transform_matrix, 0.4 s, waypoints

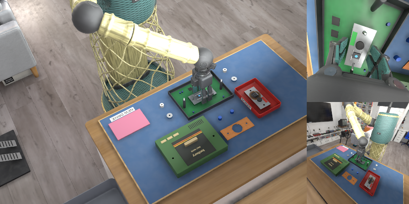R 753 -3 47, -1 0 -100, 100 -3 -1, 65. Camera 1656 -651 1429, -56 25 -79, 51 85 -9
matrix: 0.032 0.999 -0.006 0.753 0.999 -0.032 0.003 -0.003 0.003 -0.006 -1.000 0.047; gripper: 0.065

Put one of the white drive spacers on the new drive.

matrix: 0.034 0.999 0.000 0.753 0.999 -0.034 -0.002 -0.003 -0.002 0.000 -1.000 0.097
